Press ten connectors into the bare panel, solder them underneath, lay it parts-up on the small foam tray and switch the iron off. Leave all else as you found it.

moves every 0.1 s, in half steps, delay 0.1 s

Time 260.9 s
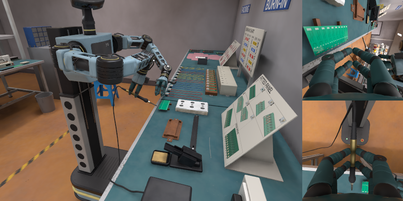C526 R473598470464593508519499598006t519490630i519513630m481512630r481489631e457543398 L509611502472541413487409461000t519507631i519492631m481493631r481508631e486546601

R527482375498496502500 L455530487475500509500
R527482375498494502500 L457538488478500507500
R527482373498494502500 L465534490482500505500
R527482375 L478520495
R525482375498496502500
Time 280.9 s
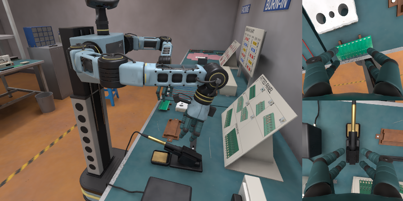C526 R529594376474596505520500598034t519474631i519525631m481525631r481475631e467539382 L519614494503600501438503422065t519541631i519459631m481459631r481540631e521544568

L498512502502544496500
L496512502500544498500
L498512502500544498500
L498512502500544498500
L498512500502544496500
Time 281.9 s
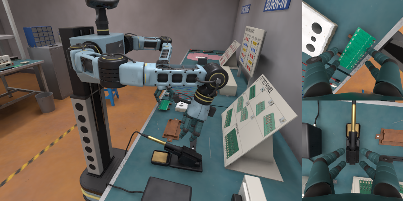C526 R529594376474596505520500598034t519474631i519525631m481525631r481475631e467539382 L519620494509600500403508479066t519541631i519459631m481459631r481541631e522544567

L498512502502544498500
L498512502502544498500
L498512502502542496500
L498510502500538496500
L498510502500532498500
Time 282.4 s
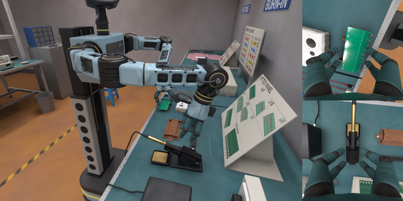C526 R529594376474596505520500598034t519474631i519525631m481525631r481475631e467539382 L519623494511599498402511514066t519541631i519459631m481459631r481541631e522544567

L500512502500520498500
L500516502500510500500
L498518502500504500500
L498518500t500499500i500501500m500501500r500499500
L498512500t500495500i500507500m500506500r500493500
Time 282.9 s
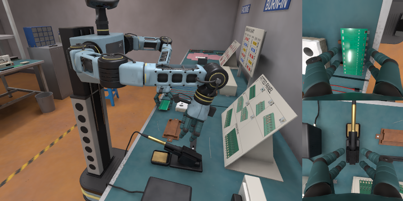C526 R529594376474596505520500598034t519474631i519525631m481525631r481475631e467539382 L519626494511599497404511526066t519541631i519459631m481459631r481541631e522546567

Lt500496500i500504500m500504500r500496500
L498500502t500497500i500505500m500505500r500495500
Lt500493499i500510499m500510499r500490499
L500498502t500491499i500513498m500514498r500486498
L504498500500500502500t500494500i500508499m500508499r500492499
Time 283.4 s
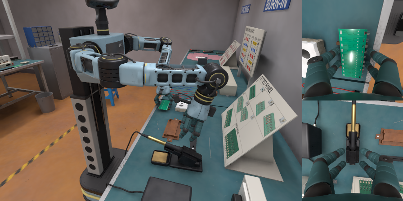C526 R529594376474596505520500598034t519474631i519525631m481525631r481475631e467539382 L519627494511599497404511526050t519534631i519468631m481467631r481532631e522546567

L506496500502500506500t500492499i500511498m500511498r500489498
L508494498503500512500t500501501i500499501m500499501r500501501
L508494498505500518500t500501501i500496501m500497501r500504501
L508492498507500522500t500501501i500498501m500499501r500502501
L508492498507500526500t500495499i500506499m500506499r500495499
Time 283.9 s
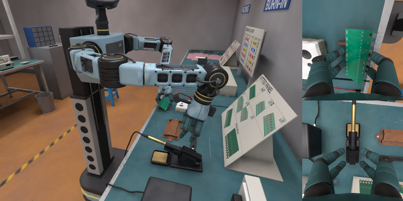C526 R529594376474596505520500598034t519474631i519525631m481525631r481475631e467539382 L520627493503600499404503526040t519529631i519473631m481473631r481527630e522546566

L510492499508500529500t500495500i500504501m500504501r500496501
L512494497508500531500t500499500i500500501m500500501r500501500
L512494497508500533500t500497499i500504499m500505499r500496499
L510494497506500530500t500493498i500511497m500511497r500489497
L510492499507500526500t500496501i500505500m500505500r500497501
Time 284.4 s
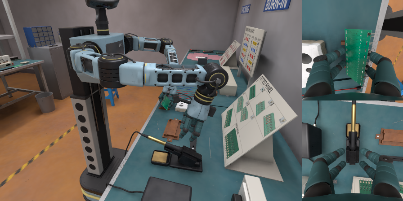C526 R529594376474596505520500598034t519474631i519525631m481525631r481475631e467539382 L523625493479598505406479526030t519524630i519478631m481478631r481523630e523547561

L510494499505500516500t500498501i500503501m500503501r500498501
L508492498t500498502i500501502m500502502r500499502
L504490500498500492500t500496500i500502501m500502501r500497501
L500486502493500478500t500495500i500503500m500503500r500496500
L496480504490500465500t500498499m500503499r500498499e496472530
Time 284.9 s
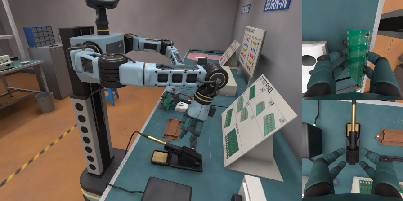C526 R529594376474596505520500598034t519474631i519525631m481525631r481475631e467539382 L524623492473596507407472525018t519518631i519484631m481484631r481517631e523547560

L494478504488500459500t500495498i500508497m500508497r500493497e496464528
L492478504488500457500t500499500i500502500m500502500r500498500e494472528
L492482504488500459500t500496499i500505498m500505498r500495499e495478522
L494488502492500471500t500498501i500501501m500501501r500499501
L496494502495500484500t500497501i500503501m500503501r500498501
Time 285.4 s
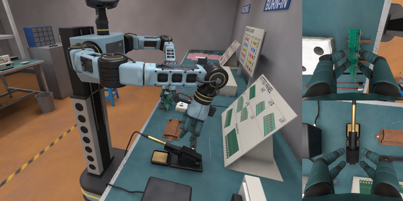C526 R529594376474596505520500598034t519474631i519525631m481525631r481475631e467539382 L524619493503600499404503526008t519513630i519489630m481490630r481512630e522541566

L498496502498500492500t500497501r500498501
L498498502t500496500i500503501m500503501r500497501
L498500502500500498500t500495500i500504500m500505500r500496500
Lt500499500i500505500m500500499r500495500
Lt500498499i500504498m500504498r500497498
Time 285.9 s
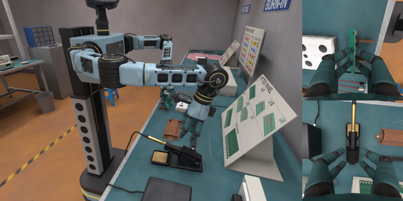C526 R529594376474596505520500598034t519474631i519525631m481525631r481475631e467539382 L524619492509600497404509526002t519509632i519492632m481492632r481510631e522541567

Lt500495497i500508496m500509496r500492496
Lt500491496i500512494m500514494r500488494
Li500511494
Li500510495m500510495
L498498500t500494497
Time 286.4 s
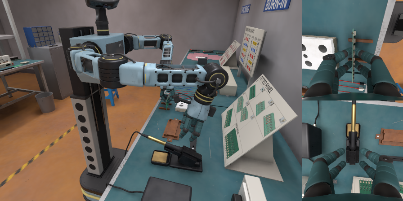C526 R529594376474596505520500598034t519474631i519525631m481525631r481475631e467539382 L524619492509600497404509526000t519507630i519495630m481495630r481507630e522541567

L498494500t500495498i500508496m500509496r500491496
L498490502m500508496
L498484502r500492496
L498476502i500507497m500507497
L498466502
L498458502r500492497
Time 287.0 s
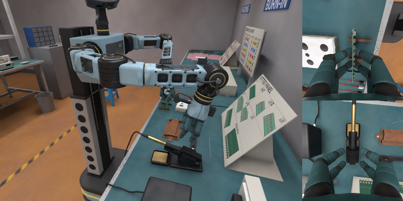C526 R529594376474596505520500598034t519474631i519525631m481525631r481475631e467539382 L524616492509600497404509526000t519507630i519495630m481495630r481507630e522539568

L498452502
L498452502t500496498
L500464500
hold
hold
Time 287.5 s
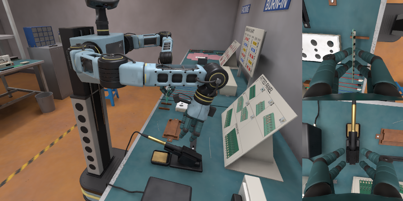C526 R529594376474596505520500598034t519474631i519525631m481525631r481475631e467539382 L524607493509600497404509526000t519508630i519494630m481494630r481507630e521535569

hold
L502476502498496500500
L506458502498492502500
L516462501496480508500
L524484497493470512500
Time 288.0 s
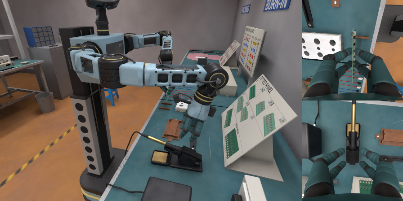C526 R529594376474596505520500598034t519474631i519525631m481525631r481475631e467539382 L525602492508600497403509523000t519508630i519494630m481494630r481507630e521534570

L532500496493462516500
L536506496491460516500
L536508496491458516500
L536508498491458514500
L534508498491460514500
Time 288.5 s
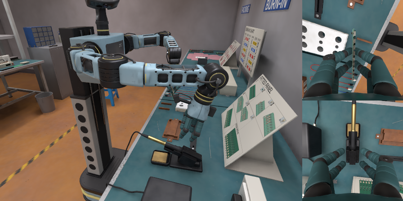C526 R529594376474596505520500598034t519474631i519525631m481525631r481475631e467539382 L532602491498600492400497493000t519508630i519494630m481494630r481507630e520537571

L534508496491460514500
L534508496491460514500
L534508496491460514500
L534508498491460514500e502508498
L534508498491458516500e502508498
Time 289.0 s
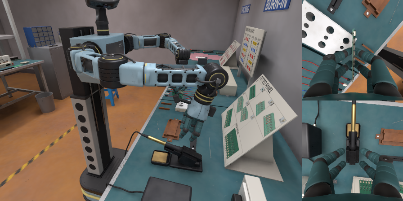C526 R529594376474596505520500598034t519474631i519525631m481525631r481475631e467539382 L540604490490598483408485464000t519508630i519494630m481494630r481507630e521539571

L534508498491458516500e500506500
L534508496491460514500e500512498
L534506496491460514500
L534508496491460514500
L534508498491458514500
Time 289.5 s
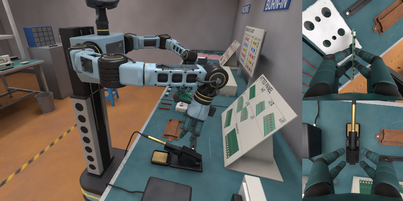C526 R529594376474596505520500598034t519474631i519525631m481525631r481475631e467539382 L548606489485595473427471438000t519508630i519494630m481494630r481507630e521542571

L534508498491458514500
L534508498491458514500
L532508498491460514500
L532508496491460514500
L530508498491462514500
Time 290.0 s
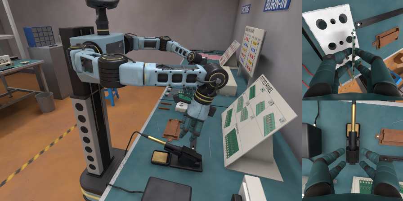C526 R529594376474596505520500598034t519474631i519525631m481525631r481475631e467539382 L556608488485591462453460421000t519508630i519494630m481494630r481507630e521545570

L526506497491466512500
L520504499493474510500
L512502499496484506500
hold
hold
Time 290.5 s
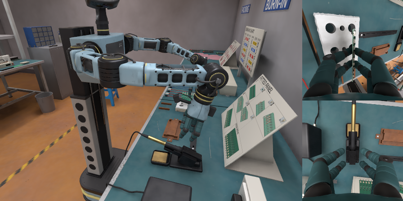C526 R529594376474596505520500598034t519474631i519525631m481525631r481475631e467539382 L561609487486588455474453416000t519508630i519494630m481494630r481507630e521547570

L498498502
hold
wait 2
L498512500
L498524500
L498528500502502498500
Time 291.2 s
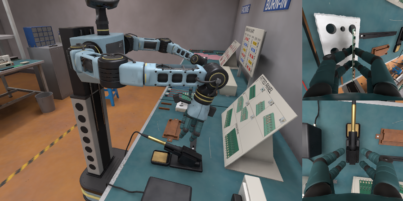C526 R529594376474596505520500598034t519474631i519525631m481525631r481475631e467539382 L561611487486588455474453416000t519508630i519494630m481494630r481507630e521547570

L498522500
L498516500
L498514502
L498510502
Lt500497499i500505498m500505498r500494497
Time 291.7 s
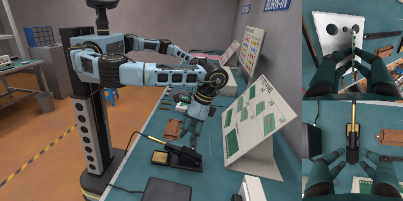C526 R529594376474596505520500598034t519474631i519525631m481525631r481475631e467539382 L562616487487589456473454416000t519508630i519494630m481494630r481507630e521549568

L500500504498500502500t500499499i500502499m500502499r500498499
L500500508496500502500t500501500i500499500m500499500r500501500
L501502510t500503500i500497500m500497500r500503500
L499504510500498500500t500501500i500499500m500499500r500501500
L500506508t500502500i500498500m500498500r500502500
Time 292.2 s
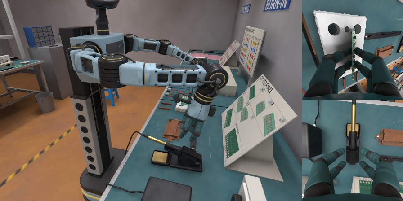C526 R529594376474596505520500598034t519474631i519525631m481525631r481475631e467539382 L562616488486588454474452416002t519510630i519492630m481492631r481510630e520550569

L500508508500500500500t500506500i500493500m500493500r500506500
L500508508t500508500i500490500m500489500r500509500
L500508506502500498500t500505500i500493500m500493500r500506500
L500508506508500496500t500506500i500492500m500492500r500507500
L500506506514500495500t500506501i500493501m500493501r500507501
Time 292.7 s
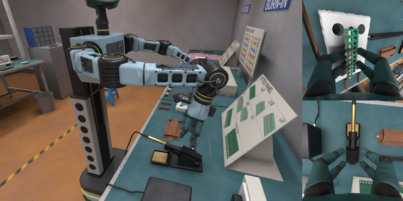C526 R529594376474596505520500598034t519474631i519525631m481525631r481475631e467539382 L562618489487589456474454415019t519518630i519483631m481483631r481518631e520550569

L500504504518500495500t500506501i500493501m500493501
L500502504520500493500t500506500i500493500m500493500r500506500
L500502504522500493500t500504500m500494500
L498502504522500493500t500505500i500493500m500492500r500505500e507480476
L500500506518500493500i500493500m500492500r500504500
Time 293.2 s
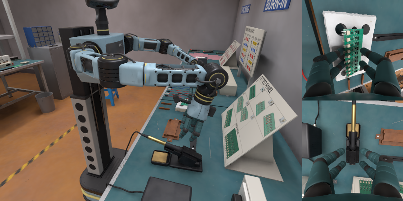C526 R529594376474596505520500598034t519474631i519525631m481525631r481475631e467539382 L563619490491595470472469409035t519526631i519475631m481475631r481526631e522547565

L500500506514500495500t500505500i500491500m500490500r500505500
L500500506510500497500m500491500r500504500
L500500508508500496500t500504500m500491500r500504500
L502498508506500498500r500503500
L500498508504500498500i500499500m500494500
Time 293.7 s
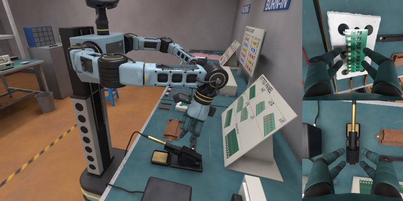C526 R529594376474596505520500598034t519474631i519525631m481525631r481475631e467539382 L563619492494597478471477407049t519532631i519467631m481466631r481531631e523545563

L500498506i500501500
Lm500498500
Lm500500501
Lm500501501
Lm500502501
L498496500
L498476500500500500500m500503500
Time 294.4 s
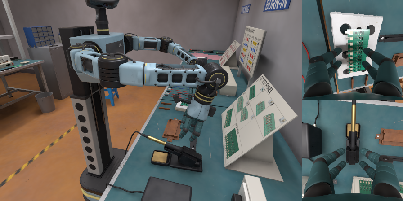C526 R529594376474596505520500598034t519474631i519525631m481525631r481475631e467539382 L563619492494598479471478407049t519532631i519468631m481464631r481532631e523544564

L498452500m500503500
L498424502
L498404502
L498396502
L496396500
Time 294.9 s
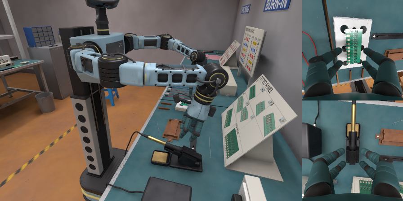C526 R529594376474596505520500598034t519474631i519525631m481525631r481475631e467539382 L563603492495598479471478407049t519532631i519468631m481467631r481532631e522538566

L496412502
L496430500
L498458502
hold
hold
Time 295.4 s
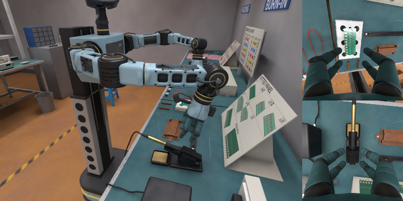C526 R529594376474596505520500598034t519474631i519525631m481525631r481475631e467539382 L563589492494598479471478407049t519532631i519468631m481467631r481532631e522533566

hold
Rt500501500
Rt500506502i500498503m500496502r500503502
Rt500526502i500493506m500494506r500505506
Rt500544496i500489507m500493508r500510507
Rt500553484i500486505m500488506r500514506
Rt500539483i500491503r500510503
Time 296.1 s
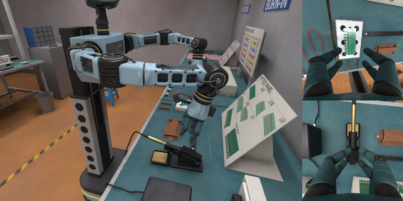C526 R529594376474596505520500598000t519506632i519519637m481520638r481480637e467539382 L563589492494598479471478407049t519532631i519468631m481467631r481532631e522533566

Ri500491501m500492501
Rt500517488i500487500m500497500r500504500
Rt498509492i500486499m500498498r500502498
Rt494499498i500479490m500499490r500502491
Rt487487501i500482477m500498477r500499477
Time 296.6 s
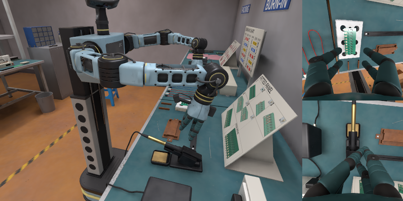C526 R529594376474596505520500598000t518519629i519529641m481511638r481490638e467539382 L563589492494598479471478407049t519532631i519468631m481467631r481532631e522533566

Rt485482502i500487467m500502470r500498472
Ri500492472m500504475r500499474
Ri500496484r500496487
Rt498497500i500502495m500501494
Rt499500500i500500497m500501497r500497497
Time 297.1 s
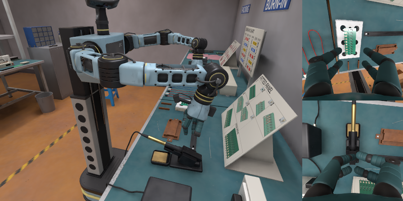C526 R529594376474596505520500598000t502500631i519514610m481512607r481489609e467539382 L563589492494598479471478407049t519532631i519468631m481467631r481532631e522533566

R494498500i500500497r500499497
R478498491496500492500i500499496
R459496480491500481500t499500500
R436494466486500469500t499500501i500499498
R420492457484502463500i500499499
